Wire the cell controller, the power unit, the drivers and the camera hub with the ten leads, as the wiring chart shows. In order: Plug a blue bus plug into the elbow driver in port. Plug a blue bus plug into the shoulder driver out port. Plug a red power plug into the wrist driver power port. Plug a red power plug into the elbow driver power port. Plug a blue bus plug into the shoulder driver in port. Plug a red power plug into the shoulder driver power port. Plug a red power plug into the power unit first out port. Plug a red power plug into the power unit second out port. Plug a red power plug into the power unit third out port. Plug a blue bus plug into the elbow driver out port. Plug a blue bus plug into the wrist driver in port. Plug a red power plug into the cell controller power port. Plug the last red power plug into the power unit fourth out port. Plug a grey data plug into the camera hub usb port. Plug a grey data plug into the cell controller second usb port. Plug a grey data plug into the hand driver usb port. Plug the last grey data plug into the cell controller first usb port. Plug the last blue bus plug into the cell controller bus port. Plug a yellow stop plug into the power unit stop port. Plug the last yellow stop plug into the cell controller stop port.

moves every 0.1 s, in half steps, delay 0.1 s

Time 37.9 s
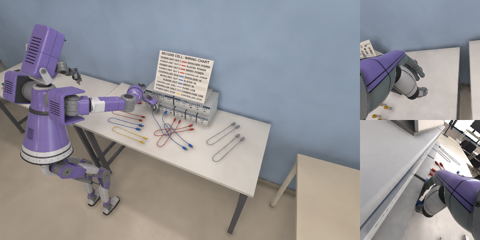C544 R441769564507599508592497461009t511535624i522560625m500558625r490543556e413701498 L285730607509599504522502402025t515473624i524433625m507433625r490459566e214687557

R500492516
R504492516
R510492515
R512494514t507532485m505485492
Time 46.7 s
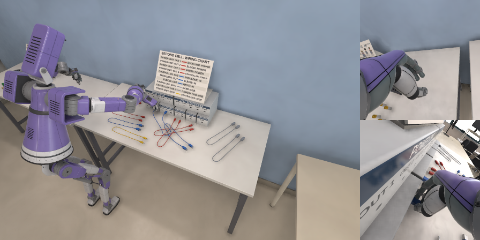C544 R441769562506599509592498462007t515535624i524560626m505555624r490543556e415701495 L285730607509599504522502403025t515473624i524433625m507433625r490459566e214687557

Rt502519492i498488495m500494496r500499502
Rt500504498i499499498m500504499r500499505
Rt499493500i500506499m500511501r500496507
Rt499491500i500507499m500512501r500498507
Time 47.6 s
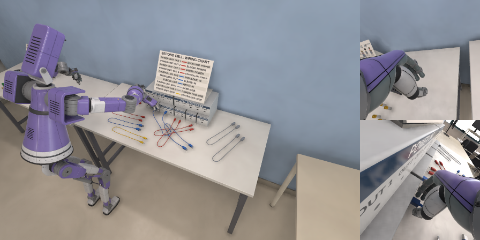C544 R441769562506599509592498462027t515526624i524567625m506568626r490540566e415701495 L285730607509599504522502402025t515473624i524433625m507433625r490459566e214687557

R493474480
R494458464500498500500
R495452450
R503458441499496502500e536470440
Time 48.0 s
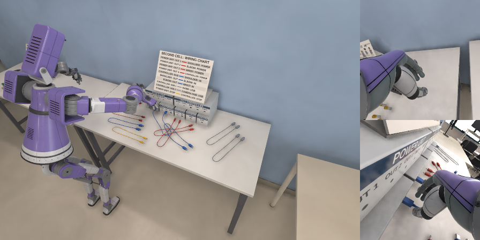C544 R439763556506599510593498463025t515526624i524567625m506567626r490540566e421697487 L285730607509599504522502402025t515473624i524433625m507433625r490459566e214687557

R515470437499494502500
R521490450499494502500
R519504467499494502500
R511508486
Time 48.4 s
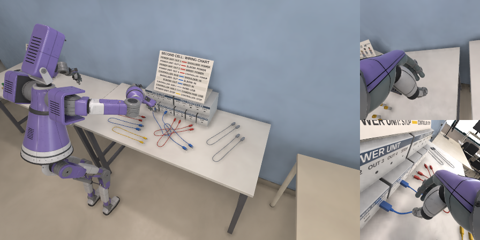C544 R442758545505599510594498466025t515526624i524567625m506567626r490540566e426693476 L285730607509599504522502402025t515473624i524433625m507433625r490459566e214687557

hold
R500500500
hold
hold
B500497500
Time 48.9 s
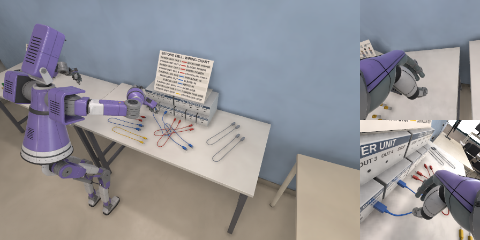C544 R443758544505599509595498467025t515526624i524567625m506567626r490540566e426693475 L285730607509599504522502402025t515473624i524433625m507433625r490459566e214687557

B500491500
B500484500
R504502498 B500478501
B501473501
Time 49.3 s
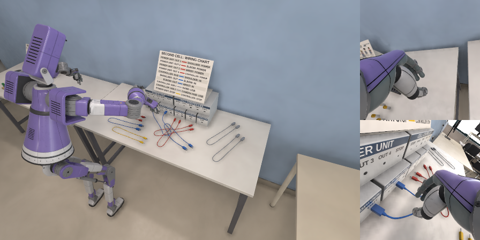C544 R447758542505599509595498467025t515526624i524567625m506567626r490540566e431693472 L289730605510599504522502402025t515473624i524433625m507433625r490459566e219687554

B501469500
B501466500
B500464501
B500465501
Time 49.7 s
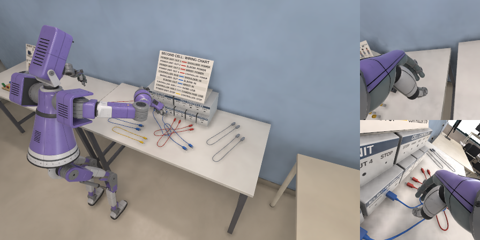C544 R459758537505599509595498468025t515526624i524567625m506567626r490540566e444693467 L301730600509599504522502403025t515473624i524433625m507433625r490459566e232687548

B500467500
B501469500
B501473501
B501477501
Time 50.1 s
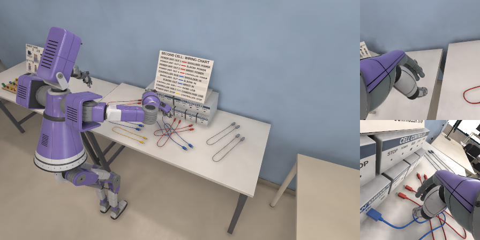C544 R472758531505599509595498468025t515526624i524567625m506567626r490540566e456693461 L313730594509599504522502403025t515473624i524433625m507433625r490459566e244687542

B500483500
B500490500
hold
hold
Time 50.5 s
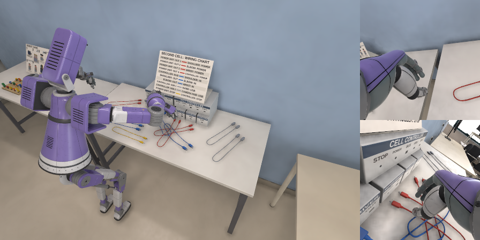C544 R478759528505599510595499468025t515526624i524567625m506567626r490540566e461693459 L319730591509600504523502403025t515473624i524433625m507433625r490459566e248687540

hold
hold
hold
R509514520500498500500
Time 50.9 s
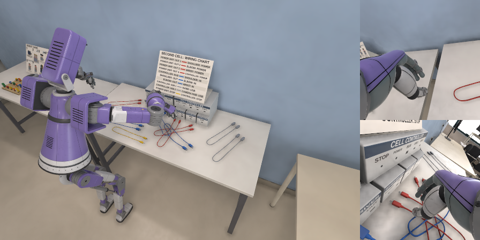C544 R477758528505599509595498468025t515526624i524567625m506567626r490540566e461693459 L319730591509599504523502403025t515473624i524433625m507433625r490459566e248687540

R515530537500494500500
R517546538501494498500
R516558533501496498500
R512564523
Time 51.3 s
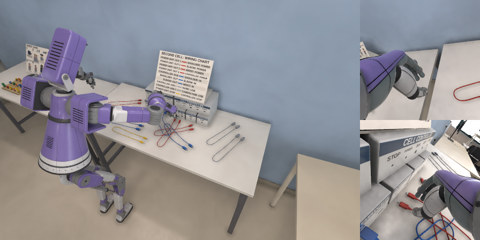C544 R480766535505599510596498471025t515526624i524567625m506567626r490540566e457698466 L319730591509599504523502403025t515473624i524433625m507433625r490459566e248687540

R508560514
R503538507
hold
hold
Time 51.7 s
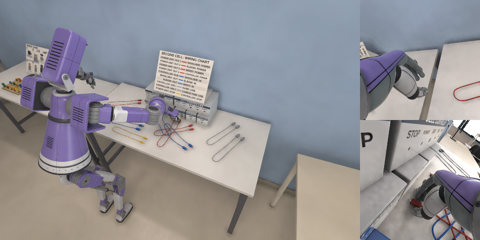C544 R482775538505599510596498471025t515526624i524567625m506566625r490540566e454702470 L319730591509599504523502403025t515473624i524433625m507433625r490459566e248687540

hold
Rt500503500i500498500m500498500
Rt500505500i500496500m500496500
Rt500505500i500496500m500496500
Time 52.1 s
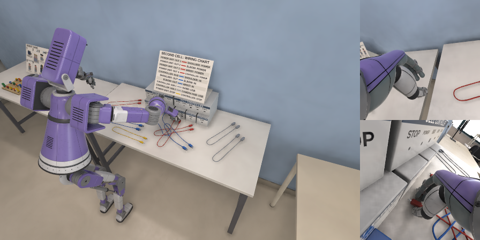C544 R482775538506599510596497471021t515529624i524565625m506564625r490540566e454702470 L319730591509599504523502403025t515473624i524433625m507433625r490459566e248687540

Rt500505500i500496500m500496500
Rt500504500i500496500m500497501
Rt500504500i500496500m500497501
Rt500502500i500495500m500497501
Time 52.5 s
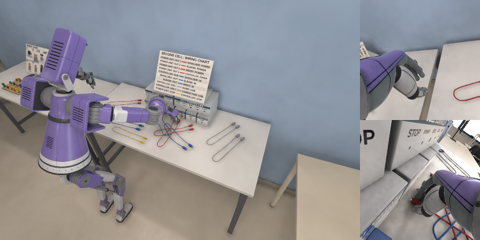C544 R482775538506599510596498471011t515533625i524560625m506558625r490540566e454702470 L319730591509599504523502403025t515473624i524433625m507433625r490459566e248687540

Ri500497500m500501500
Rt501510497i499497499m500497499r500500499
Rt501518494i498494498m500494497r500500497
Rt502523491i498491496m500491495
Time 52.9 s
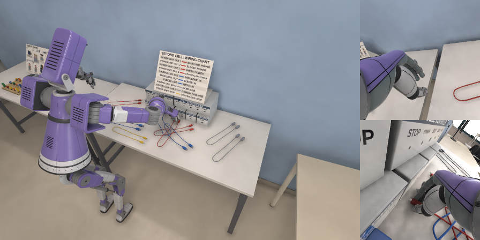C544 R482775538505599510596498471009t515534624i523559625m506558625r490540565e454702470 L319730591509599504523502403025t515473624i524433625m507433625r490459566e248687540

Rm499491495r500500497
Rt502522492i499489496m499489495r500500497
hold
Rr500500497
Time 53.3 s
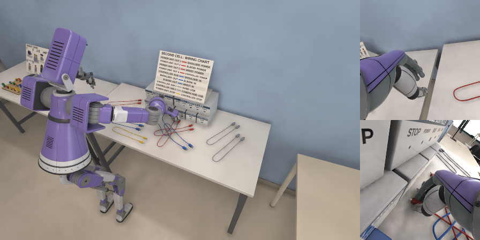C544 R482776538505599510596498471007t515535624i524558625m506557625r490540561e454702469 L319730591509599504523502403025t515473624i524433625m507433625r490459566e248687540

hold
Ri497490496r500501497
hold
R500500500
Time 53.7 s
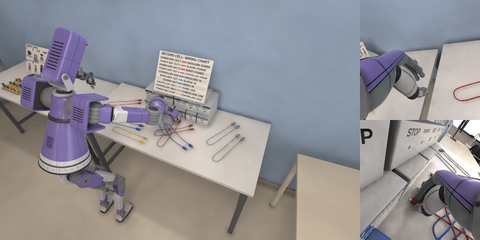C544 R482776538505599510596498471007t515535624i523558625m506557625r490541558e454702469 L319730591509599504523502403025t515473624i524433625m507433625r490459566e248687540

R499490497r500501498
R496478488
R483456462500504500500e525472462
R469442435500506500500i499490496r500501499e531464440
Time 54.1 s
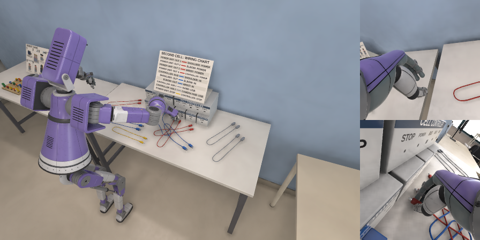C544 R480771534505599510595498470007t515535624i523559625m506557625r490542556e457699465 L319730591509599504523502403025t515473624i524433625m507433625r490459566e248687540

R463440417500508500500e530466427
R464446420499508502500e523472434
R481458458499512502500e512482472
R501470505499516502500
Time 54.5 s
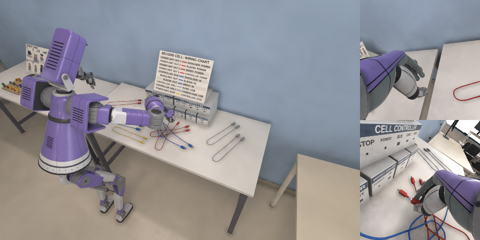C544 R474759520506599510593498464007t515535624i524558625m506557625r490543556e462693453 L319730591509599504523502403025t515473624i524433625m507433625r490459566e248687540

R514498532499514502500
R516522533499508502500
R511520521500504500500
hold
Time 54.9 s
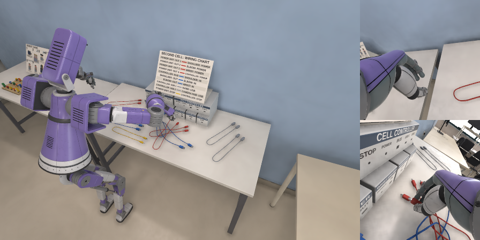C544 R477761526506599509590499457007t515535624i524558625m506557625r490543556e460695460 L319730591509599504523502403025t515473624i524433625m507433625r490459566e248687540

hold
hold
hold
R512502523500496500500
R523500547499494502500
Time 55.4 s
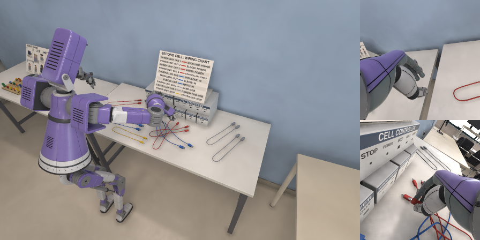C544 R477761526506599509591498458007t515535624i524558625m506557625r490543556e460695461 L319730591509599504523502403025t515473624i524433625m507433625r490459566e248687540

R527498556501492503500
R526500550502492501500
R520504537502492501500
R512510526
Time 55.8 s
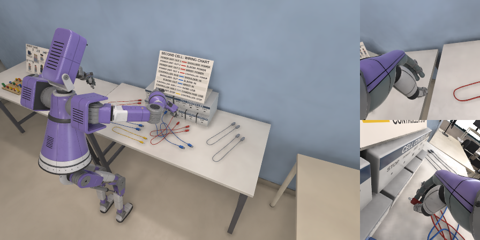C544 R482761537504599510593500463007t515535624i524558625m506557625r490543556e457696469 L319730591509599504523502403025t515473624i524433625m507433625r490459566e248687540

R506522513
R502532504
R499534502e493508508
R500528500
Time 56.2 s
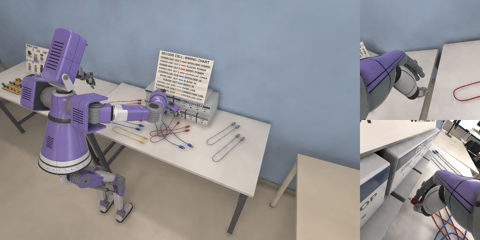C544 R484766540504599510593500464007t515535624i524558625m506557625r490543556e455698471 L319730591509599504523502403025t515473624i524433625m507433625r490459566e248687540

R502516501
R502512501
R503504507
R504500509500498500500
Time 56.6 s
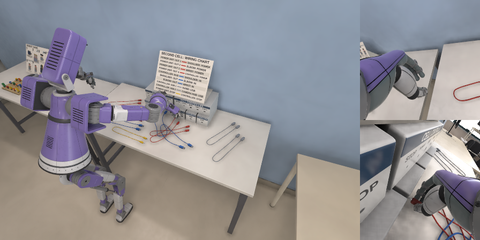C544 R484770540504599510593500464007t515535624i524558625m506557625r490543556e454699473 L319730591509599504523502403025t515473624i524433625m507433625r490459566e248687540

R502498508
hold
hold
hold
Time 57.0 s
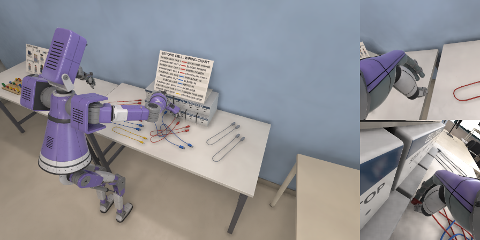C544 R484770541504599510594500465007t515535624i524558625m506557625r490543556e454699473 L319730591509599504523502403025t515473624i524433625m507433625r490459566e248687540

hold
Rt503525489i498489496m499487493
R502500504t504531485i497486494m499484491
R502500508t504532485
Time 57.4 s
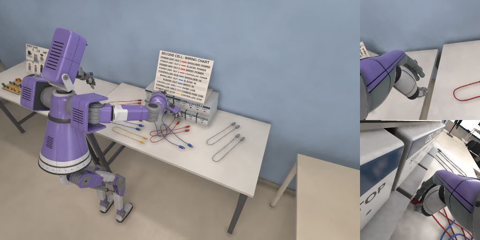C544 R484770541504599510594500465007t515536624i524558625m506557625r490543556e454699473 L319730591509599504523502403025t515473624i524433625m507433625r490459566e248687540

R502500513i498485494m498483491
R502500515t505532485
R501498517
R498498520
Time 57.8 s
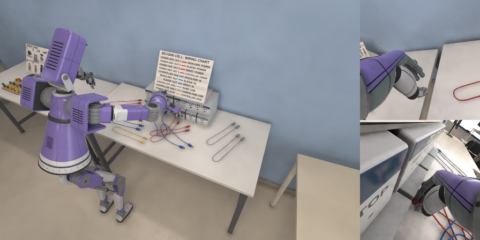C544 R485770542504599509593500464007t514535624i525557624m509557625r490543556e453699475 L319730591509599504523502403025t515473624i524433625m507433625r490459566e248687540

R497498521t507533484i496487495
R495500520
R493500519
hold
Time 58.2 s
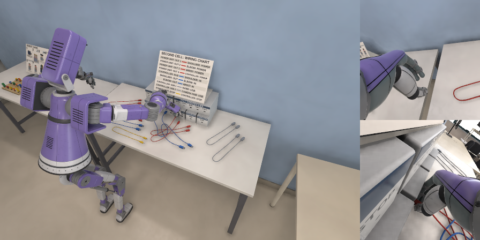C544 R485769543504599509593500464007t515536624i523558625m509557625r490543556e452699476 L319730591509599504523502403025t515473624i524433625m507433625r490459566e248687540

R493502516
hold
R493502516t507532485i498485494m496482490
hold
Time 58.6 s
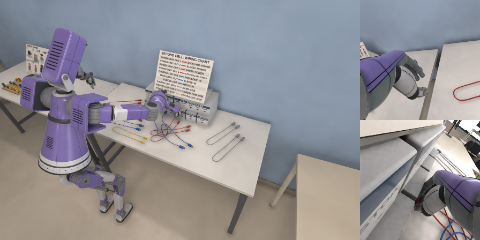C544 R485769543504599509593499464007t515536624i523559625m508557625r490543556e452699476 L319730591509599504523502403025t515473624i524433625m507433625r490459566e248687540

hold
R494502515t508531485i499484493m501484492
R495502513
R499502506
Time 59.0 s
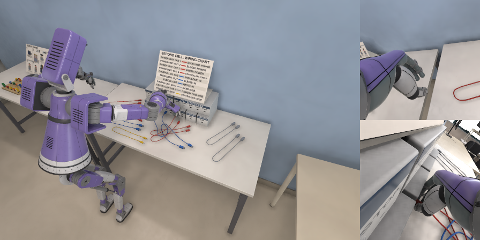C544 R485769543504599509593499464007t515536624i523559625m506557625r490543556e452700476 L319730591509599504523502403025t515473624i524433625m507433625r490459566e248687540

R503502499
R504502498
R504502498
R501502498
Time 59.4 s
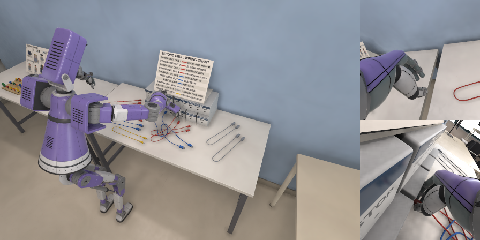C544 R485770543504599510594500465007t516536624i524558625m507557625r490543556e453699475 L319730591509599504523502403025t515473624i524433625m507433625r490459566e248687540

hold
hold
Rt502517494i498493498m499491496 Lt500498500i500501500m500501500
Rt499500500i499500500m500499500 Lt500493499i499503500m500503499r500500498
Rt500499500i500501500m500501500 Lt500498500i500501500m500501500r500501500
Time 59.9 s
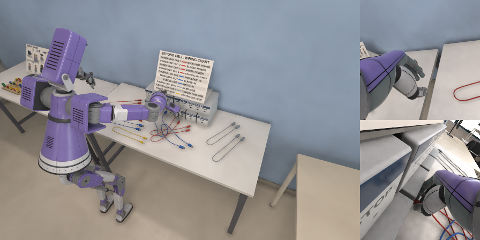C544 R485770543504599510594500465008t516535624i524559625m507557625r490543556e453699474 L319730591509599504523502403023t515472624i524434625m507433625r490459566e248687540

Rt500499500i501502500m500502500 Lt500501500
Rt500499500i501502500m500502500 Lr500500501
Rt500498500i500503500m500503500
Rt500493499i500509500m500507500r500499504
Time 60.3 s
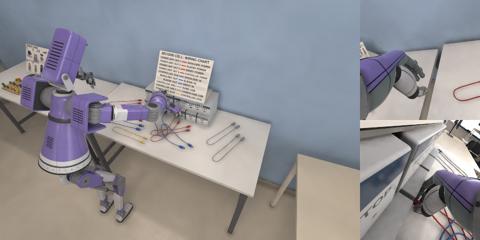C544 R485770542504599510594500465013t516532625i525561625m507560625r490543556e453700474 L319730591509599504523502403022t515471624i524434625m507434625r490460566e248687540

Rt499493499i500510500m500507500r500498506
Rt499496500i499508500r500497507
Ri499505500r500499506
R498492496r500500504 L516504496
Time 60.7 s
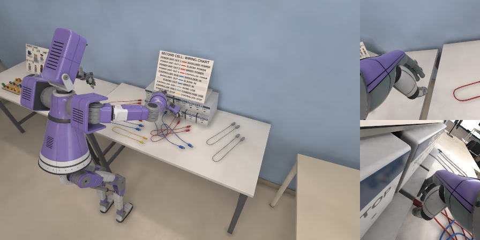C544 R485770542504599510594500465027t515526624i524571625m507566625r490540563e453700474 L319730591509599504523502403022t515472624i524434625m507434625r490460566e248687540

R493476484500496500500i500498500r500500503 L544512484
R482456471500488500500i500495500 L572520473500504500500
R472438460500480500500 L586526465500512500500
R465428458500472500500e535458433 L592528462500518500500
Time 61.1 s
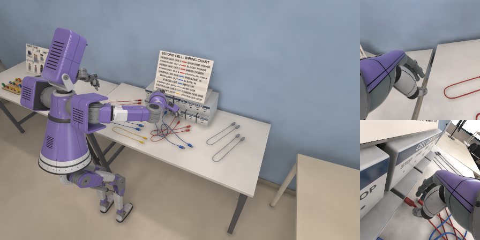C544 R481761537503599511596500472026t515526625i524568625m507567625r490540566e458696465 L332734586510599503519502402022t515472624i524434625m507434625r490460566e258694546

R459426459497468501500e530454434 L595528459500520500500
R454430463497466501500 L594528460500520500500
R453434470497466501500 L594528460501520498500e572532520
R454442475497466501500 L592530459501518498500e572528515
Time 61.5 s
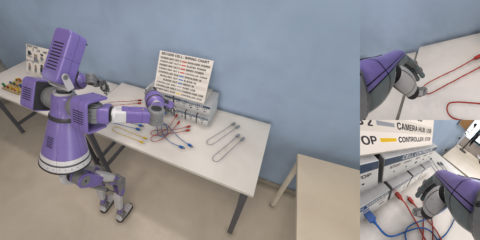C544 R472746529502599511600499496025t515526625i524567625m507567625r490540566e463687453 L352740578510599502504502400022t515472624i524434625m507434625r490460566e273702551

R454446480500466500500 L593528458500518500500
R458452484500466500500 L593528458500518500500
R461460488497466501500 L593532458500516500500
R466466491498468499500 L590532458501516498500e577524499
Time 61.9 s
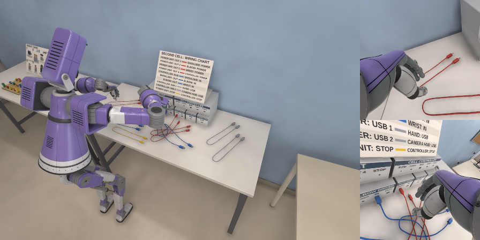C544 R463736526500600510598498521025t515526625i524567625m507567625r490540566e465682445 L372747569510600501492502400022t515472624i524434625m507434625r490460566e290709552

R473474495500468500500 L589532460501516498500e575520496
R480482495500470500500 L592532459499516497500e576520489
R488488497500476500500 L593534458498518499500e576518485
R494494499500484500500 L590540458500520500500e571516482
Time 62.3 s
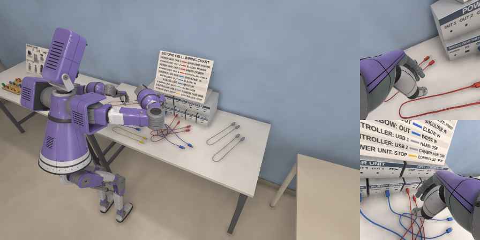C544 R458732525499600510591497541025t515526625i524567625m507567625r490540566e465680440 L392754560510599499479501402022t515472624i524434625m507434625r490460566e307713550

L585542462501522498500e563516480
L572542469501522498500e549514480
L549542476501518498500e533512484
L526530488499510497500e513508489
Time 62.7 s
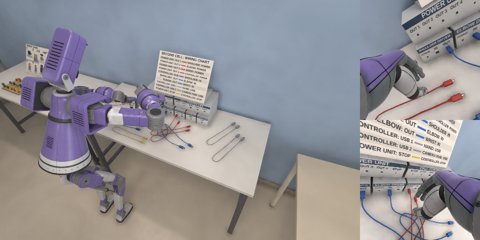C544 R458731525498600510590497544025t515526625i524567625m507567625r490540566e465680439 L407763553510599498465502406022t515472624i524434625m507434625r490460566e319716546

R499500502 L509514496e503506495
hold
L499500502500500500500
hold
